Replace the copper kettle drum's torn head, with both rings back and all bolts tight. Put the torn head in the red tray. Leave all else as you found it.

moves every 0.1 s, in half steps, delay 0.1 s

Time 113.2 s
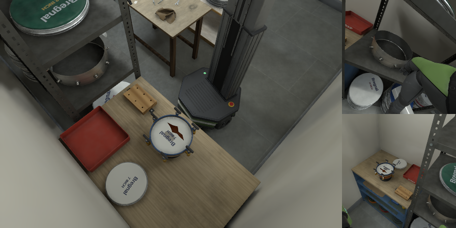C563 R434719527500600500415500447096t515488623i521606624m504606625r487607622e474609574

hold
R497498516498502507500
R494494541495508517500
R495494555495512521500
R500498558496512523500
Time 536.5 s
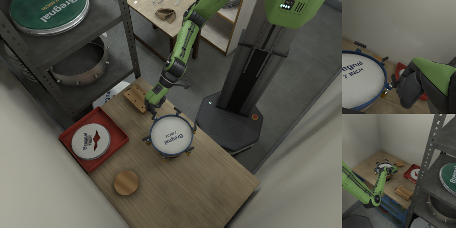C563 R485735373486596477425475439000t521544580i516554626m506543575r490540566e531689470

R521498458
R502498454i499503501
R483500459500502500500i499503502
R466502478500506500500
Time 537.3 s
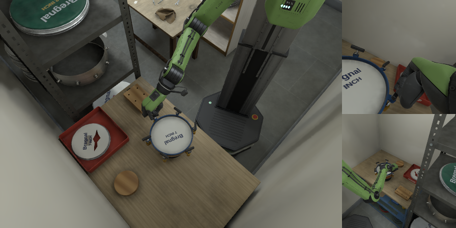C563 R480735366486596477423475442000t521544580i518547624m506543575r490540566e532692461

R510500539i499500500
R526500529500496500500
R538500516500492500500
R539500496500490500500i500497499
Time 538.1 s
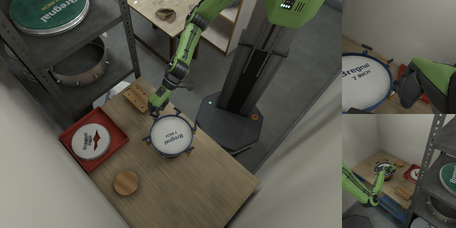C563 R488735369487596477427475437000t521544580i518545624m506543575r490540566e534692468

R471500472500506500500i500501500
R461500493500508500500i500501500
R460500513500508500500i500502501
R472500529500508500500i499503501
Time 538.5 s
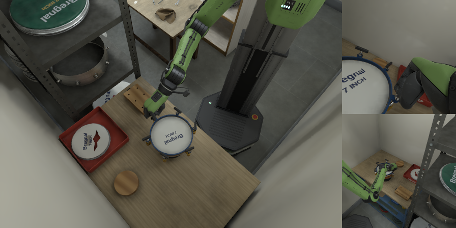C563 R482735364486596477424475440000t521543580i518543623m506543575r490540566e533692460

R487500539
R506500540500500500500i499504501
R522500537500496500500i499504501
R535500521500492500500i499503501
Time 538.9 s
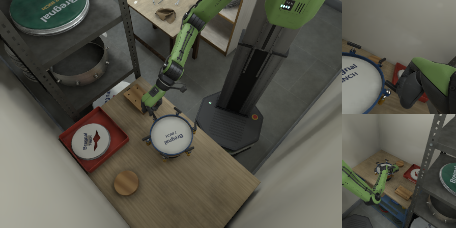C563 R481735371486596477423475442000t521544580i517548625m506543575r490540566e530690466

R541500502500492500500i499503501
R537500480500492500500i499500500
R526498465500494500500i500498499
R511498454i500498499
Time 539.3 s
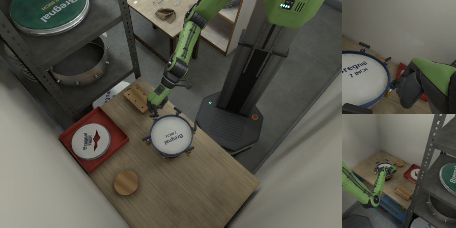C563 R487735372487596477426475438000t521544580i517549625m506543575r490540566e533691469

R495500457i499500500
R492500471i499502501
Ri500501501
R496500501i499504501
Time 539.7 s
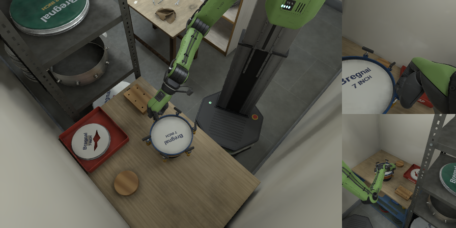C563 R487735364487596477426475437000t521544580i518545623m506543575r490540566e535693462

Ri499505502
R496500501500502500500i499504501
R482500498500504500500
R465500498500508500500i499504501
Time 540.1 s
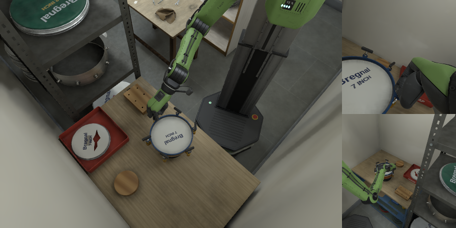C563 R487735365487596477426475437000t521544580i518546624m506543575r490540566e535693462

R461500510500508500500
R468500524500508500500
R485500535i499505502
R502500542i499506502
